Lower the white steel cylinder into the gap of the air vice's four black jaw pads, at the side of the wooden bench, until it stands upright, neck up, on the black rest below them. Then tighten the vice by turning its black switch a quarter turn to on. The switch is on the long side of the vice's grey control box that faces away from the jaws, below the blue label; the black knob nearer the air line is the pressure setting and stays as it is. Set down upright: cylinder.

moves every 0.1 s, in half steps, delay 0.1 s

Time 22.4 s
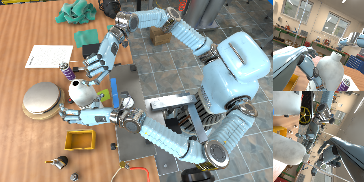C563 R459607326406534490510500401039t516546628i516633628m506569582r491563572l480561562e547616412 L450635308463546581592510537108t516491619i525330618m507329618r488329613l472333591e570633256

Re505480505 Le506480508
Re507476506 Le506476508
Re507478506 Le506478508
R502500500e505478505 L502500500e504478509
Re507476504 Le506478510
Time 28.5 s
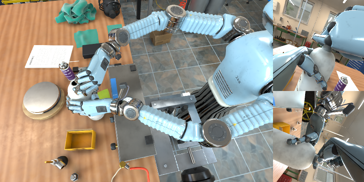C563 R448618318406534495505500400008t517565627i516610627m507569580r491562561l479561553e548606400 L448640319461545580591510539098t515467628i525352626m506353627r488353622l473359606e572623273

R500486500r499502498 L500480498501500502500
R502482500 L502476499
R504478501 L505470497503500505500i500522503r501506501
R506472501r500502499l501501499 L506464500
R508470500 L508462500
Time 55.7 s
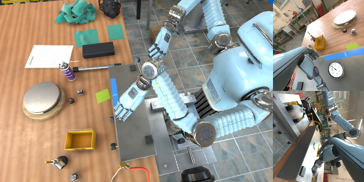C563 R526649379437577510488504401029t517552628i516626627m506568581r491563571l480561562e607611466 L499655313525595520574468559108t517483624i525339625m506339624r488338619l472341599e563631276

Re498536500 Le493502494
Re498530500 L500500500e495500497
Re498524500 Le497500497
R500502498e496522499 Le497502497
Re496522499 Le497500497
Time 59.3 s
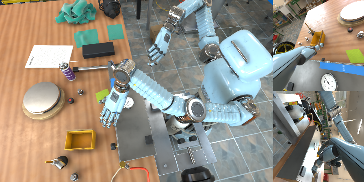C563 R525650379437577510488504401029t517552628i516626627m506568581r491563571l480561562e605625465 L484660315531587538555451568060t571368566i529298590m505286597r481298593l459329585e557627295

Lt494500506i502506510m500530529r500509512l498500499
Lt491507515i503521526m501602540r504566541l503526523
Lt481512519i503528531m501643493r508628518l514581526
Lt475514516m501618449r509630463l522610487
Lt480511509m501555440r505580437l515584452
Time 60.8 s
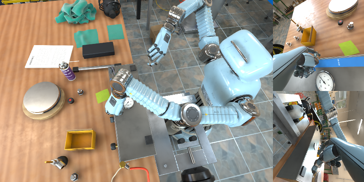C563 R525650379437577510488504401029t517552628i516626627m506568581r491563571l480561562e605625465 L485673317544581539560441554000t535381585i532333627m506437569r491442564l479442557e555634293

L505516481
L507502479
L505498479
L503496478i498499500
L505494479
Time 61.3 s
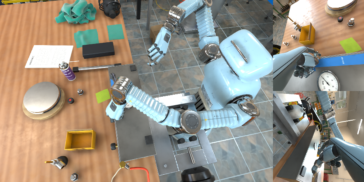C563 R525650379437577510488504401029t517552628i516626627m506568581r491563571l480561562e605625465 L486676314546579540561439551000t535381585i535335628m506437569r491442563l479442557e556637287

L506494477
L505498472499496498500i496496498
L505502470i495495497
L505508472
L503510478i493493496
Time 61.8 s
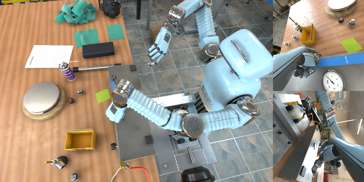C563 R526650379437577510488504401029t517552628i516626627m506568581r491563571l480561562e605625465 L487675309546579540562439549000t535381585i536336629m506437569r491442563l479442557e556637283

Li493494496
L501494494494492499500i492493496
L498474501491488502500i492493496
L496454509488484505500i492493496
L495442519487480509500i497497498
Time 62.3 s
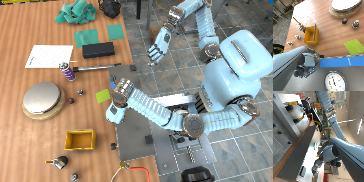C563 R525650379437577510489504401029t517552628i516626627m506568581r491563571l480561562e605625465 L486671309542581540560442554000t535381585i528330625m506437569r491442563l479442557e557636283

L496442524487480509500i503502502
L496452524490484508500i505504503
L498468516492490506500
Li502502501
L500498500500498500500i501501500
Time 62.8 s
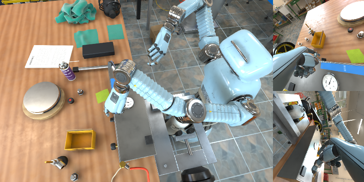C563 R526650379437577510488504401029t517552628i516626627m506568581r491563571l480561562e606625465 L484659314531587537556451567000t535381585i531332627m506437569r491442563l479442557e557627294

L500500498
L502498499
L503498497
hold
hold
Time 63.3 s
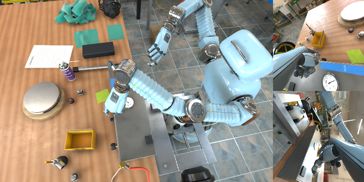C563 R526650379437577510488504401029t517552628i516626627m506568581r491563571l480561562e605625465 L484659314531587538555451567000t535381585i532333627m506437569r491442563l479442557e557627295

L500500500
hold
hold
hold
hold
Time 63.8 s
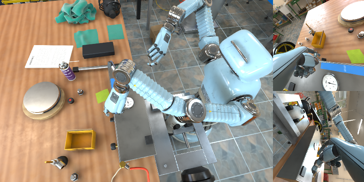C563 R525650379437577510488504401029t517552628i516626627m506568581r491563571l480561562e605625465 L484659314531587538555451567000t535381585i532333627m506437569r491442563l479442557e557627295

hold
hold
hold
hold
hold
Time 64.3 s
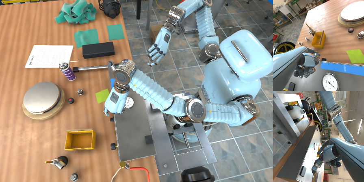C563 R525650379437577510488504401029t517552628i516626627m506568581r491563571l480561562e605625465 L484659314531587538555451567000t535381585i532333627m506437569r491442563l479442557e557627295

hold
hold
hold
hold
hold
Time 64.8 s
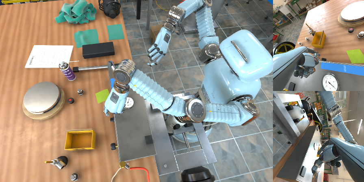C563 R525650379437577510488504401029t517552628i516626627m506568581r491563571l480561562e605625465 L484659314531587538555451567000t535381585i532333627m506437569r491442563l479442557e557627295

done
